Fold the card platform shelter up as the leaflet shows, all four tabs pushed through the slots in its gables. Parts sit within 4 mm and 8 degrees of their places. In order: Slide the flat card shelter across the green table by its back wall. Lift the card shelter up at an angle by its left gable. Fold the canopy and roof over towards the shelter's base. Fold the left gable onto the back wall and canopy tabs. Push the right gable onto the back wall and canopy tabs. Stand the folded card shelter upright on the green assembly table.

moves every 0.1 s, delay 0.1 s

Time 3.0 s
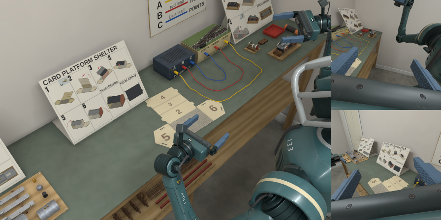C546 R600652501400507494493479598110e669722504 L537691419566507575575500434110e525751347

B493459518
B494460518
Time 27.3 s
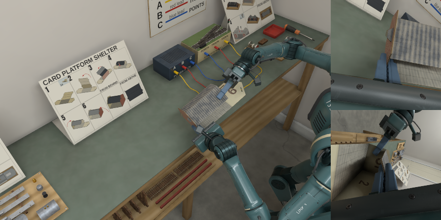C546 R547710469437544436501418443002e639707547 L524735456460537584577464553001e581749353

hold
hold
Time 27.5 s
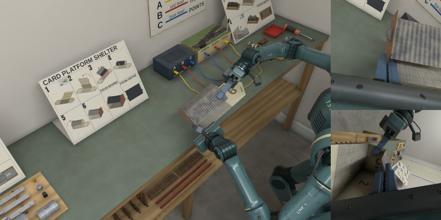C546 R547710469437544436501418443009e639707547 L524735456460537584577464552001e581750353

hold
R501499501
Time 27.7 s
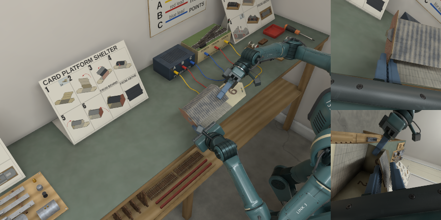C546 R547710469437544436501418443021e639707547 L524735456460537584577464552001e581750353

R505496505
R511493511500501500494
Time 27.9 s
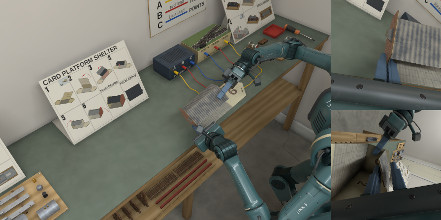C546 R547709469437544436500418443021e640707547 L524735456460537584577465552001e581749353

R520489518
R528488524500500500495
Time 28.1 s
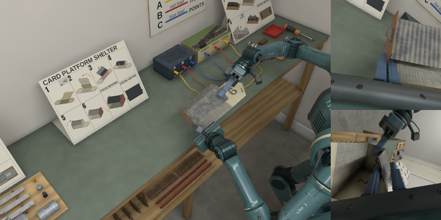C546 R550708472437544436500418443015e644706550 L524735456460537584577465552001e581749353

R536491528
R540497528499500500497
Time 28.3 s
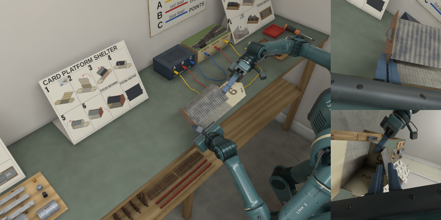C546 R556705477437544436500418443009e652706553 L524735456460537584577465552001e581749353

R543502526
R543505525500499500497
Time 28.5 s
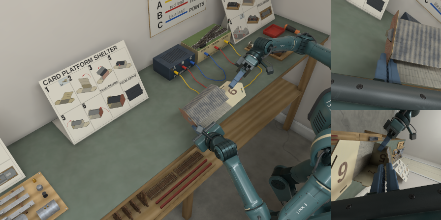C546 R565705483436544436500418443003e662706557 L524735456460537584577465552001e581749353

R542511523
R537517521
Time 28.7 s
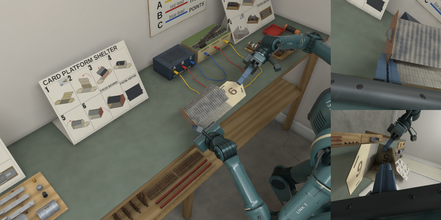C546 R574706488437544436501418443000e674706558 L524735456460537584577465552001e581749353

R529528516
R519535511e532501498
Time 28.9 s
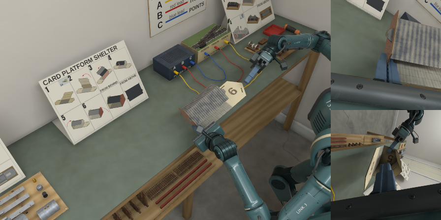C546 R581710493437544436501418443000e683707559 L524735456460537584577465552001e581749353

R504536504
R489529498
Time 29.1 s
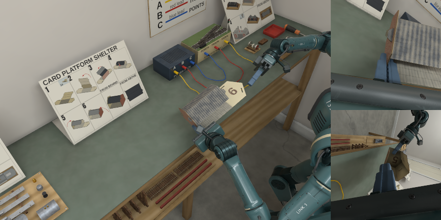C546 R584718495437544436501418443000e687707558 L524736456460537584577465552001e581750353

R475517492
R468505491
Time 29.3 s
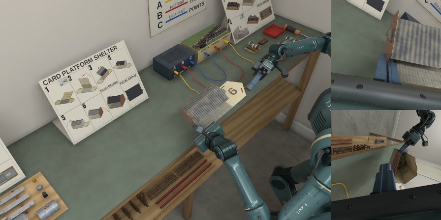C546 R581723494437544436501418443000e682711558 L524735456460537584577465552001e581750353

R469492492
R475484494
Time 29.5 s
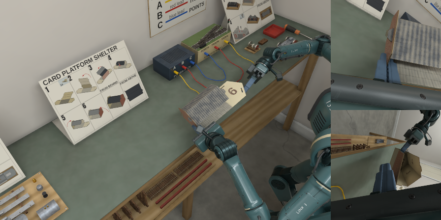C546 R574723491437544436501418443000e674712557 L524735456460537584577465553001e581750353

R478480494
R479481494
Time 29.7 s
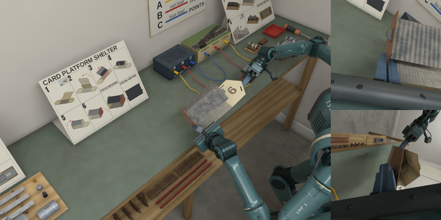C546 R569720490437544436501418443000e669712557 L524735456460537584577465553001e581750353

R478483493
R478487491
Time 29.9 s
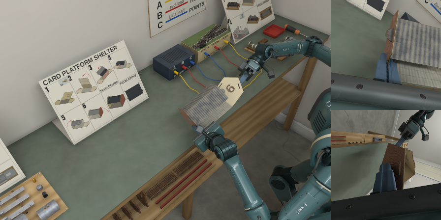C546 R565716489437544436501418443000e663711556 L524735456460537584577464553001e581750353

R479491490
R481495491
